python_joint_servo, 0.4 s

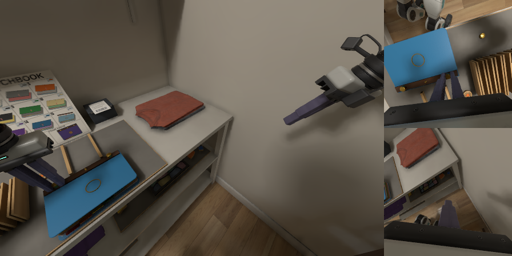R joints 110 80 -88 106 -72 85 -154, 457 -343 186, 31 33 -89, 10 -94 -31, 0. L joints 51 80 -39 119 90 -104 -111, 359 387 66, 0 0 -100, -54 84 0, 16. Torso joints 281. Base. Camera 154 -6 438, 75 -5 -66, -7 -100 0
right.servo_j([1.922, 1.388, -1.535, 1.847, -1.253, 1.476, -2.680])
right.gripper.move(0.000)
left.servo_j([0.882, 1.390, -0.681, 2.077, 1.570, -1.808, -1.932])
left.gripper.move(0.016)
torso.move(0.281)
base.move(0.000, 0.000, 0.000)

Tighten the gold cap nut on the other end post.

left.servo_j([0.882, 1.389, -0.681, 2.077, 1.570, -1.808, -1.946])
left.gripper.move(0.027)
